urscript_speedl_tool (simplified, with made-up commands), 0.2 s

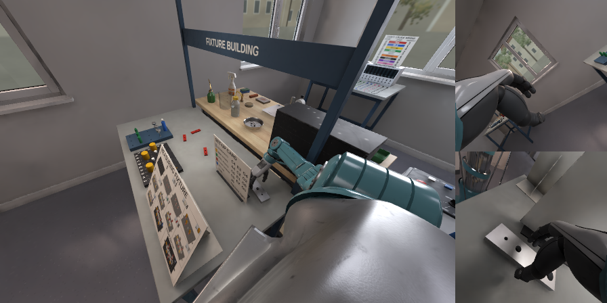R 152 640 495, 0 100 0, -90 0 -43, 65, tips 15 6 125, 24 87 125, 7 87 126. L -533 292 25, -42 83 38, 62 56 -55, 48, tips 15 -15 124, 24 -78 125, 7 -79 126. Base. Head -48 41. Camera 677, 0 65 76, 100 0 0

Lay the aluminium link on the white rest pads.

right: speedl(in_tool([-0.002, 0.002, 0.000, 0.00, 0.00, 0.00]), a=5)
right: rq_move(82)
right: set_thumb([0.000, 0.000, 0.000])
right: set_index([0.000, 0.000, 0.000])
right: set_middle([0.000, 0.000, 0.000])
left: speedl(in_tool([0.000, 0.000, 0.000, 0.00, 0.00, 0.00]), a=5)
left: rq_move(128)
left: set_thumb([0.000, 0.000, 0.000])
left: set_index([0.000, 0.000, 0.000])
left: set_middle([0.000, 0.000, 0.000])
set_base([0.001, 0.001, 0.00])
set_head([0.00, 0.00])
